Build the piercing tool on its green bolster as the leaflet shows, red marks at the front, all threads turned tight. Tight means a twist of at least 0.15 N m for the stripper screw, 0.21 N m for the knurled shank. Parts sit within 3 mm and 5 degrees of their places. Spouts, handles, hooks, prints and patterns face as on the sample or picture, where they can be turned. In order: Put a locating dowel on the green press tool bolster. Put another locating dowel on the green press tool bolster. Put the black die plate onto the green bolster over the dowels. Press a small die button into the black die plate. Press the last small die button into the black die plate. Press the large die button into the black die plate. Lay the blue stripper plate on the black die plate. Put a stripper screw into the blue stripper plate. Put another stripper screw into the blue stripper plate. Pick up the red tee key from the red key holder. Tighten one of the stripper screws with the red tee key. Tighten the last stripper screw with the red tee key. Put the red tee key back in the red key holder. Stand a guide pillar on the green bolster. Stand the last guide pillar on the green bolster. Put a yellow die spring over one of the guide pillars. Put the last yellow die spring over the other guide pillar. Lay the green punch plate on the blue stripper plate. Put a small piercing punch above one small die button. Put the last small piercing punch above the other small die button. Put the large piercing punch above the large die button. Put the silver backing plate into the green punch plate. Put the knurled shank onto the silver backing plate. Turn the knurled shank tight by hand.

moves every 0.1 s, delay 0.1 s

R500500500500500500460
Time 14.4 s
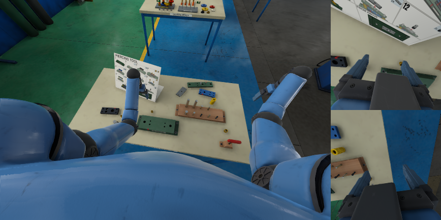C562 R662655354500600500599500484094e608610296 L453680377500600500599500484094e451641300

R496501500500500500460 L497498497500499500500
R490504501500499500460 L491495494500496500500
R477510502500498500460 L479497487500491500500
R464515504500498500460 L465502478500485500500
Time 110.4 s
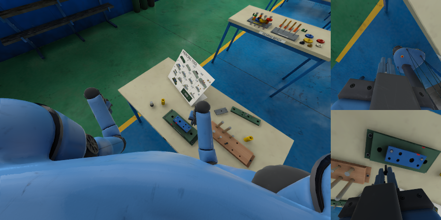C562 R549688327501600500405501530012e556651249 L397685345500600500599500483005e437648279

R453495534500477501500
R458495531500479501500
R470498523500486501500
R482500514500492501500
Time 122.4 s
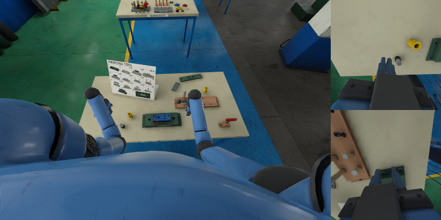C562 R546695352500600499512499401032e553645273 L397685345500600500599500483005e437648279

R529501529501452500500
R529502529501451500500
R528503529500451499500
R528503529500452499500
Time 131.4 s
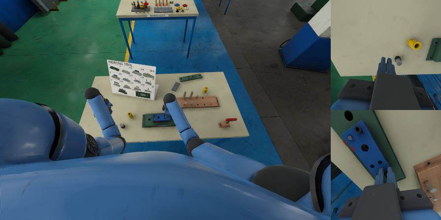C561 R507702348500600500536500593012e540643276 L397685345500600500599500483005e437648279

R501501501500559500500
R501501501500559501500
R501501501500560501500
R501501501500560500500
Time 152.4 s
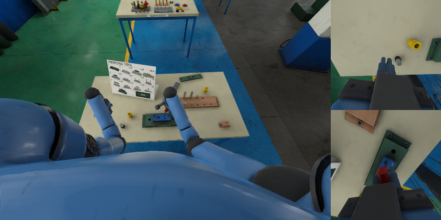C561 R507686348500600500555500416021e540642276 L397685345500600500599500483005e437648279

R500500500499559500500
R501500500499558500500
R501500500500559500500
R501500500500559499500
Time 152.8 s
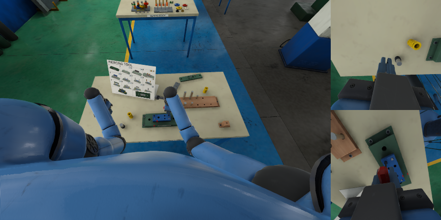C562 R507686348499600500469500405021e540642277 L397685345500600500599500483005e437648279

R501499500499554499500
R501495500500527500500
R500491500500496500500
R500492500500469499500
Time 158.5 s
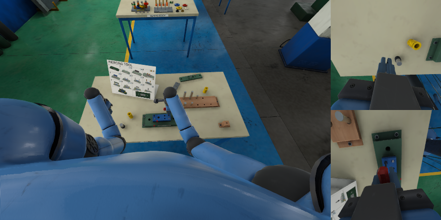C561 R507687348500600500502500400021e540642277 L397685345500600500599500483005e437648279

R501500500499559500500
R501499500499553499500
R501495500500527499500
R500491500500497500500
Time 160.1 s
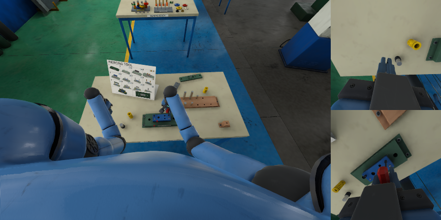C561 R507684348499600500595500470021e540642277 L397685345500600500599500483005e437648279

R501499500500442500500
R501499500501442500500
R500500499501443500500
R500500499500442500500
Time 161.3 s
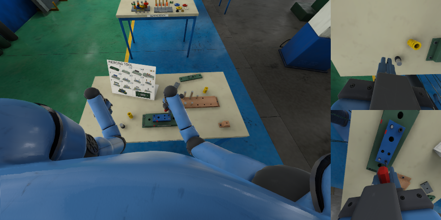C562 R508684348500600500432500573021e540642277 L397685345500600500599500483005e437648279

R500501500500467500500
R500504500500488500500
R500506500
R500506500
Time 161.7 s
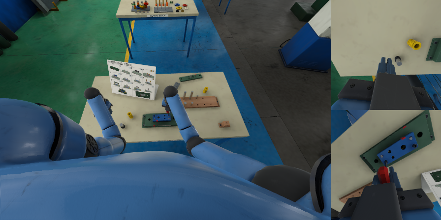C562 R508685348500600500405500531021e540642277 L397685345500600500599500483005e437648279

hold
hold
hold
hold
R500500499500523500500
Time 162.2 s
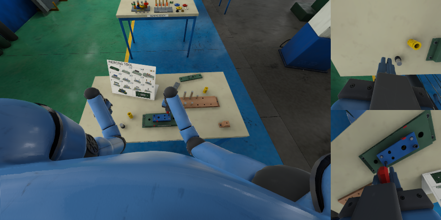C561 R508687348500600500405500531021e540642277 L397685345500600500599500483005e437648279

R501500499500547500500
R501500499500554500500
R500500499499555500500
R500500499499556500500
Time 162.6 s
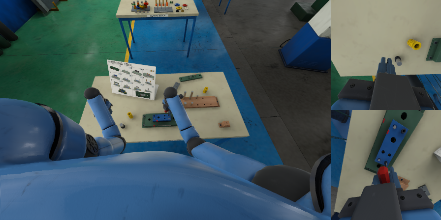C561 R508687348499600500443499582021e540642276 L397685345500600500599500483005e437648279

R500500499499556500500
R500500499500555500500
R500500499500555500500
R500500499499555500500
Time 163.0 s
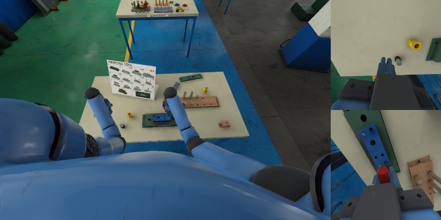C562 R508687348500600500524500597021e540642276 L397685345500600500599500483005e437648279

R500500500499555500500
R500500500500556500500
R500500500500556500500
R500500500500555500500
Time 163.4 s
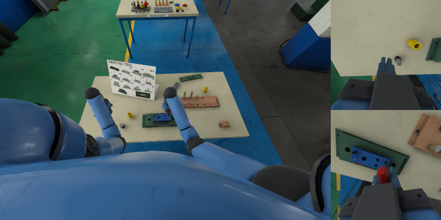C561 R507687348500600500589500547021e540642276 L397685345500600500599500483005e437648279

R500500500500555500500
R500500500500556500500
R500500500500556500500
R500500500500555500500
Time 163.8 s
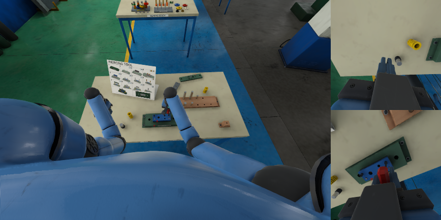C561 R507687348500600500594500465021e540642276 L397685345500600500599500483005e437648279

R500500500500552499500
R500500500500533500500
R500500500500513500500
hold
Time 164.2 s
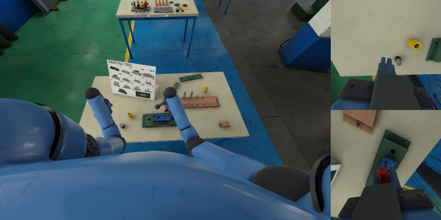C562 R507687348500600500560500420021e540642276 L397685345500600500599500483005e437648279

hold
R500500500500496500500
R500498500500490500500
R500493500500492500500
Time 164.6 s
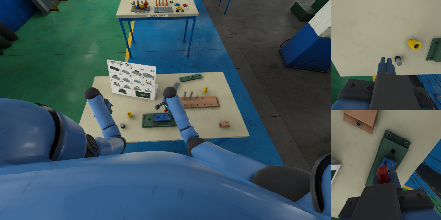C561 R507687348500600500563500422021e540642277 L397685345500600500599500483005e437648279

R500486500500494500500
R497481500500484500500
R493481500500470500500
R489486499500458500500
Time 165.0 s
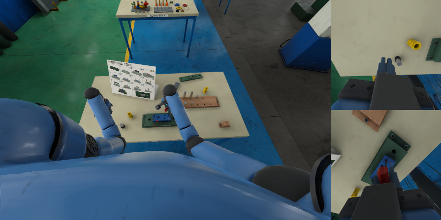C562 R506680348500600500578500437021e539641278 L397685345500600500599500483005e437648279

R488491499500452500500
R488494499500450500500
R488497499500450500500
R489499499500450500500
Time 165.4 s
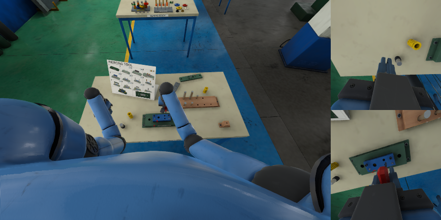C562 R501677348500600500600500505021e537640279 L397685345500600500599500483005e437648279

R489499500500449500500
R488499500500449500500
R488499499500449500500
R488500499500449501500
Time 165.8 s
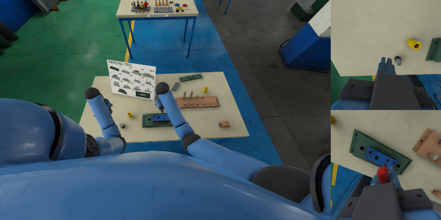C561 R496677348500600500568500573021e534639280 L397685345500600500599500483005e437648279

R488501499500450501500
R488501499501450500500
R489501499501449500500
R489501500500449500500
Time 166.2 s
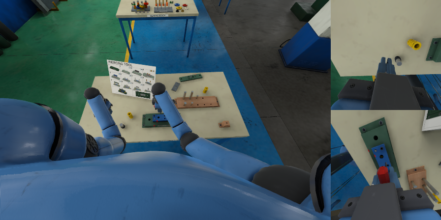C562 R491677347500600500498500600021e532638281 L397685345500600500599500483005e437648279

R488502500500449500500
R488502499500449500500
R488502499500449500500
R488502499500450501500
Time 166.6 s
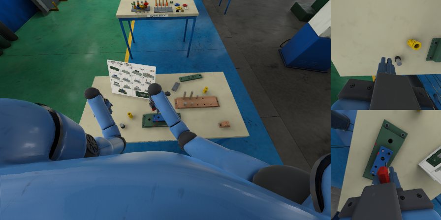C562 R485678347500600500429501570021e529636282 L397685345500600500599500483005e437648279

R488502499500450501500
R489502499501451500500
R490502499501456500500
R493502500500468500500
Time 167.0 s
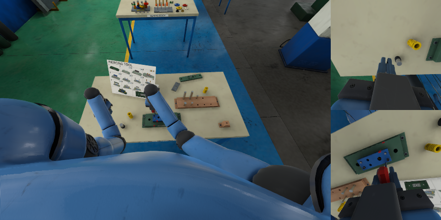C562 R480680347500600500400500503021e526635283 L397685345500600500599500483005e437648279

R496501500500480500500
R498500500500490500500
R499499500500496500500
hold
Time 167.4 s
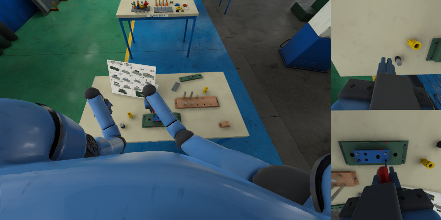C562 R479680347500600500403500476021e525634283 L397685345500600500599500483005e437648279

hold
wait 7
R500502499500502500500
R500505499500505500500
R500507500500507500500
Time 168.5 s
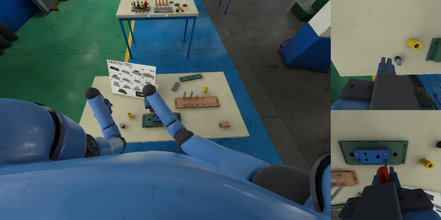C561 R478680347500600500403500477021e525634283 L397685345500600500599500483005e437648279

R499508500500508500500
R499509500
R500508500
R501506500
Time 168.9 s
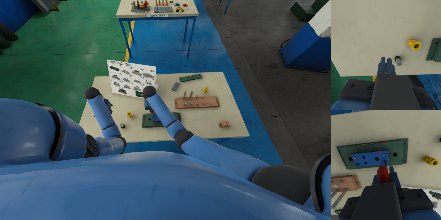C562 R478684347500600500401500486021e525634283 L397685345500600500599500483005e437648279

R500504500
R500502500
hold
hold
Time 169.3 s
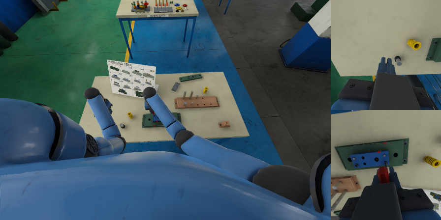C561 R478686347500600500401500486021e525634283 L397685345500600500599500483005e437648279

R500501500500524500500
R501501499500548500500
R501501499500556500500
R501501499500557500500
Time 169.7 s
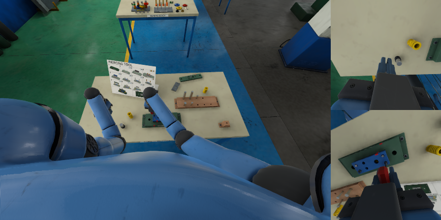C561 R478686347500600500402500522021e525634283 L397685345500600500599500483005e437648279

R501501499500557500500
R500501499499557500500
R500501499499557500500
R500501499500557500500
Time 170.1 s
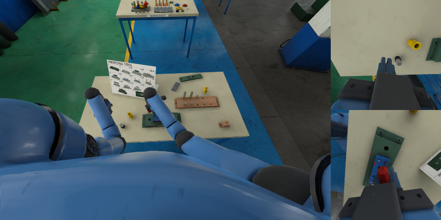C561 R479686347500600500453500588021e525635283 L397685345500600500599500483005e437648279

R500501499500557500500
R500501499500556501500
R500501499500556501500
R500501500499556501500
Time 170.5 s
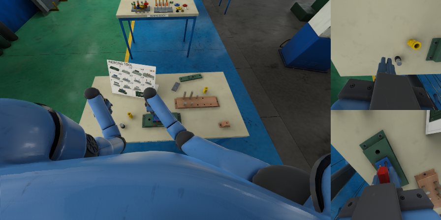C561 R479686346500600500536500593021e526635282 L397685345500600500599500483005e437648279

R500501500499557500500
R499501499500557500500
R499501499500557500500
R499501500500557500500
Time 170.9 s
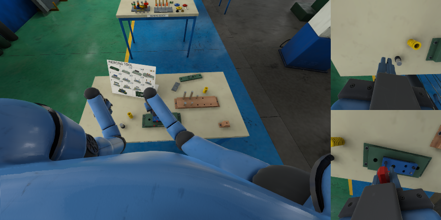C561 R478686346500600500594500534021e526635282 L397685345500600500599500483005e437648279

R500501500500556501500
R500501500500556501500
R500501500500557500500
R499501500500557500500
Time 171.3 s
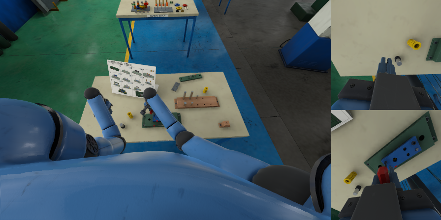C561 R478686346499600500587501451021e526635282 L397685345500600500599500483005e437648279

R500501500500556500500
R500501500500557500500
R500501500500557500500
R500501500500556500500
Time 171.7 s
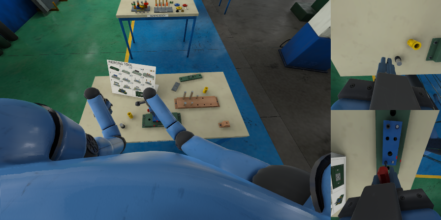C561 R478686346500600500519500402021e525635282 L397685345500600500599500483005e437648279

R500501500500556501500
R500500500500552501500
R500496500499526500500
R500491500499496500500
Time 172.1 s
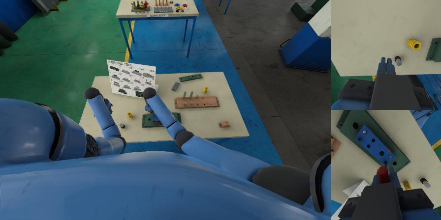C561 R478686347500600501441500420021e525635282 L397685345500600500599500483005e437648279

R500492500500469500500
R500497499501451500500
R500499499500444500500
R500499499500443500500
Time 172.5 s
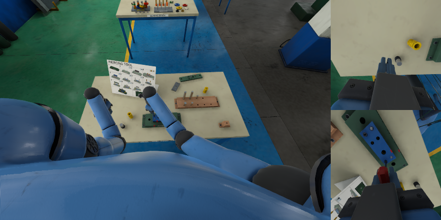C562 R478684346500600500474500403021e525635282 L397685345500600500599500483005e437648279

R500499500500443500500
R500500500500443500500
R501500500500443500500
R501499499500443500500
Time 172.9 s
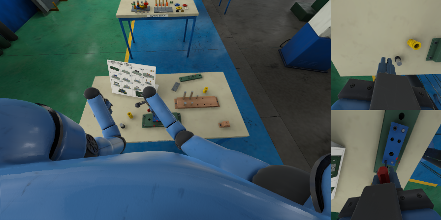C562 R478684346500600500557500418021e525634282 L397685345500600500599500483005e437648279

R501499499500442500500
R500500499500442500500
R500500500500443500500
R501499500500443500500
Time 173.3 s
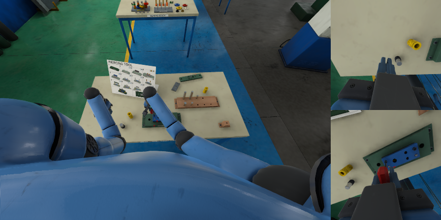C561 R478684346500600500600500491021e525635282 L397685345500600500599500483005e437648279

R501499500500442500500
R500500500500442500500
R500500500500442500500
R500499500501443500500
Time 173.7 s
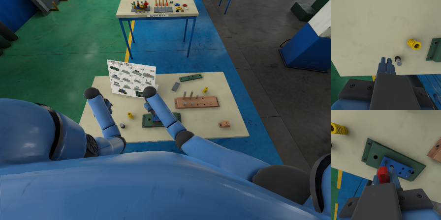C562 R479684346500600500571500570021e525635282 L397685345500600500599500483005e437648279

R501499500501443500500
R500500500500443500500
R500500501500442500500
R500499501500442500500
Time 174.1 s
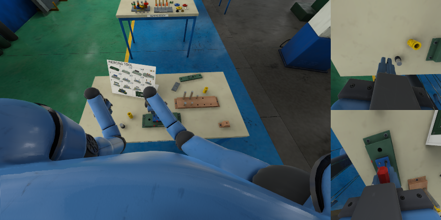C561 R479684346500600500493500600021e526635282 L397685345500600500599500483005e437648279

R500499500500443500500
R500499500500443500500
R500500500500442500500
R499500500500446500500
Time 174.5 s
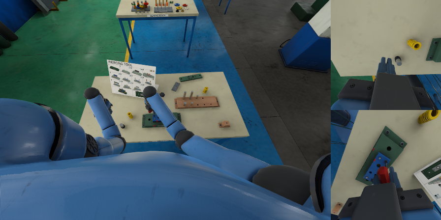C562 R479684347500600499419500558021e525634283 L397685345500600500599500483005e437648279

R499502500500467500500
R500504500500488501500
R501505499
R500505499
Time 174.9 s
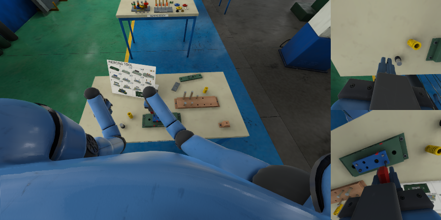C561 R478685347500600499400500510021e525634283 L397685345500600500599500483005e437648279

R500504500
R500501500
hold
hold
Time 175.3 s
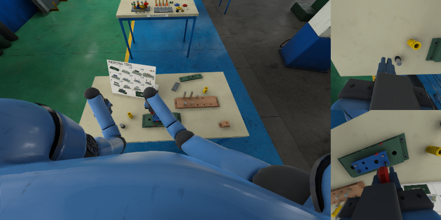C561 R478686347499600499400499510021e525634283 L397685345500600500599500483005e437648279

R500501500500525500500
R500501499500550500500
R500501499500559500500
R500501499500559500500
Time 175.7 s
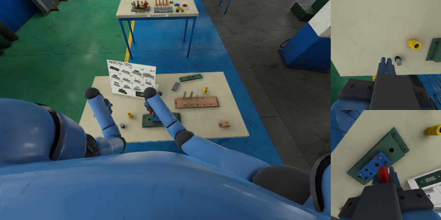C561 R478686347500600500416500554021e525635283 L397685345500600500599500483005e437648279

R500501499499559500500
R500501499499559500500
R500501499499559500500
R500501499500559500500
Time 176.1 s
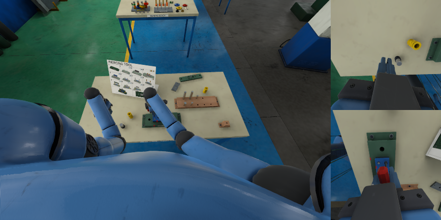C561 R479686347500600500490500599021e526635282 L397685345500600500599500483005e437648279

R500501499500559501500
R500501499500559501500
R500501499499559500500
R499501500499559500500
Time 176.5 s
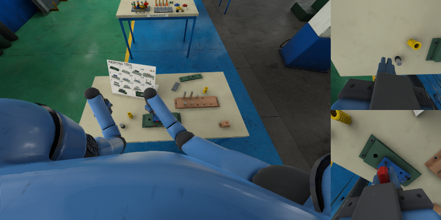C561 R478686346500600500571500570021e526635282 L397685345500600500599500483005e437648279

R499501500499559500500
R499501499500559501500
R500501499500558501500
R499501500500559500500
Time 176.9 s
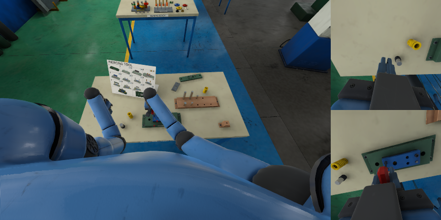C561 R478686346500600500599500489021e526635282 L397685345500600500599500483005e437648279

R499501500500559500500
R500501500500559500500
R500501500500559501500
R500501500500559501500
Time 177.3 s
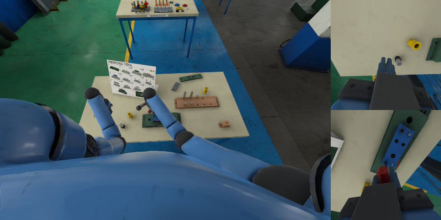C561 R478686346500600500553500415021e525635282 L397685345500600500599500483005e437648279

R500501500500559500500
R500501501499559500500
R500501501499559500500
R500500500500553500500
